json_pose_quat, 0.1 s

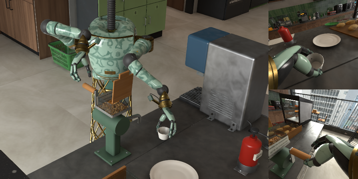R 478 -89 312, 40 41 -82, 71 -70 0, 46, tips 13 10 105, 18 69 105, 3 69 105. L 528 274 66, 41 -35 -84, -65 -76 -1, 53, tips 13 -12 104, 18 -82 106, 3 -72 105. Camera 1957 134 1083, -87 0 -49, -2 100 3
{"right": {"position": [0.478, -0.089, 0.312], "rotation": [0.115, -0.880, -0.367, -0.278], "gripper": 0.046, "thumb": [0.013, 0.010, 0.105], "index": [0.018, 0.069, 0.105], "middle": [0.003, 0.069, 0.105]}, "left": {"position": [0.528, 0.274, 0.066], "rotation": [0.095, 0.900, -0.333, 0.264], "gripper": 0.053, "thumb": [0.013, -0.012, 0.104], "index": [0.018, -0.082, 0.106], "middle": [0.003, -0.072, 0.105]}}

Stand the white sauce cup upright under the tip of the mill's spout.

{"right": {"rotation": [0.115, -0.880, -0.368, -0.278], "thumb": [0.013, 0.010, 0.104]}, "left": {"position": [0.524, 0.244, 0.066], "rotation": [0.120, 0.870, -0.406, 0.253], "gripper": 0.038, "thumb": [0.013, -0.020, 0.103], "index": [0.018, -0.079, 0.107], "middle": [0.003, -0.067, 0.105]}}
